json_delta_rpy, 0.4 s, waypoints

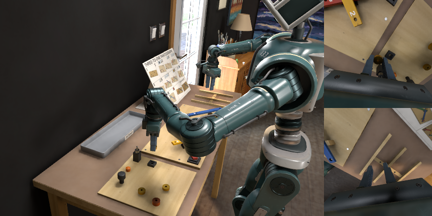R 389 -400 99, 0 0 -100, 76 -65 0, 30. L 450 250 60, 0 1 -100, -30 95 1, 25. Base. Camera 101 1058 642, 33 -84 -43, -92 -39 4

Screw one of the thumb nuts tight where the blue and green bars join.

{"right": {"position": {"x": 0.0, "y": -0.1, "z": 0.1}}, "left": {"position": {"x": -11.7, "y": -143.6, "z": 15.5}, "rotation": {"roll": -0.3, "pitch": 0.2, "yaw": 27.1}, "grip": 0.00}, "base": {"forward": -0.1, "left": 0.1, "turn_left": 0.0}}
